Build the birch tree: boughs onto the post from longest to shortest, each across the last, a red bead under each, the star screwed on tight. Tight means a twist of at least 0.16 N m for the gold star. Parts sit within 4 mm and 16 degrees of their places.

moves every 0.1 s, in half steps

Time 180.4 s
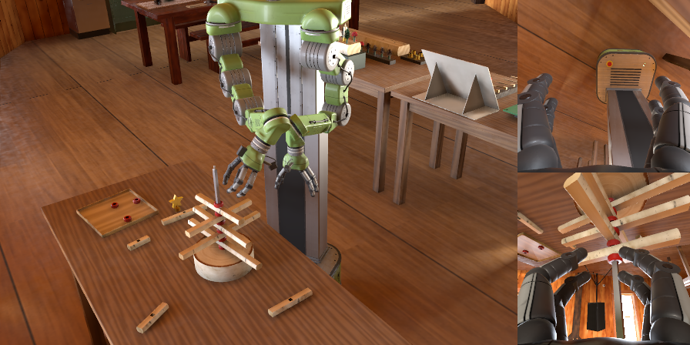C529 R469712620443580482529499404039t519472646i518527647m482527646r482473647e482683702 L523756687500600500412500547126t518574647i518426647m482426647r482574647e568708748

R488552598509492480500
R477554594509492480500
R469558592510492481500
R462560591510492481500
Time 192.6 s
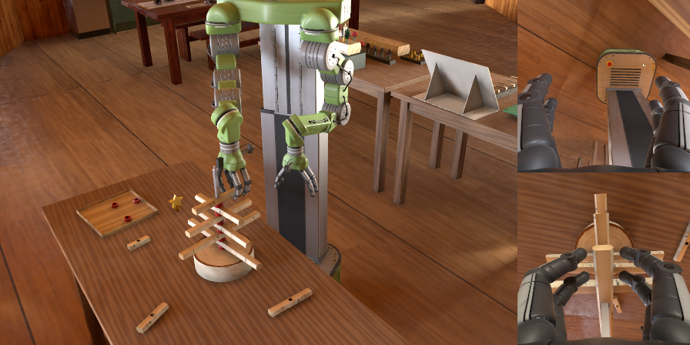C529 R469716619500600500565500424041t518471646i518528646m482529646r482472646e465669695 L523756687500600500412500547126t518574647i518426647m482426647r482574647e568707749

R502476508
R511456517t500500501
R513444530499502502500
R481452549497504505500
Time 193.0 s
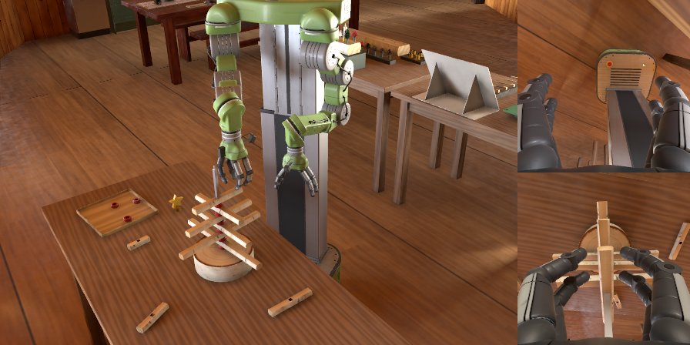C529 R470707623499600499565499424041t518471647i518529646m482529646r482472646e466667697 L523756687500600500412500547126t518574647i518426647m482426647r482574647e568707749

R439472563495506509500
R409492569493508510500m500500501
R399502566492510511500
R398512563493510512500
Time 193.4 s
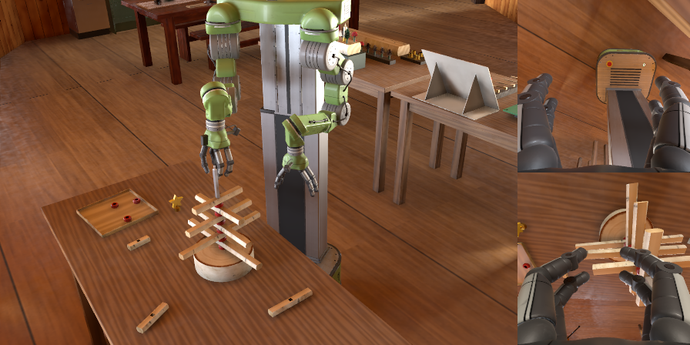C529 R452705636492599492560498420041t518472647i518529646m482529647r482472646e461673709 L523756688500600500412500547126t518574647i518426647m482426647r482574647e568707749

R399516561495510513500
R402522561495508513500
R403526562495508513500
R403532562495510513500
